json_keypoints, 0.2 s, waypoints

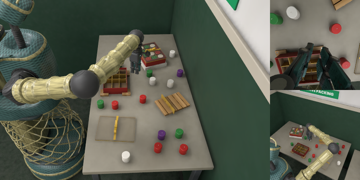R 692 24 197, 0 0 -100, -33 -94 0, 20. Base. Camera 698 -1057 1098, -1 71 -71, 100 2 1
{"arm": {"points": [691.7, 23.7, 316.7, 698.5, 42.8, 196.8, 685.3, 5.1, 196.7]}, "base": [0.0, 0.0, 0.000]}

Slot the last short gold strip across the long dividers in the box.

{"arm": {"points": [737.0, -7.4, 313.0, 747.3, 10.1, 193.1, 728.4, -25.1, 193.0]}, "base": [0.2, 0.0, 0.000]}
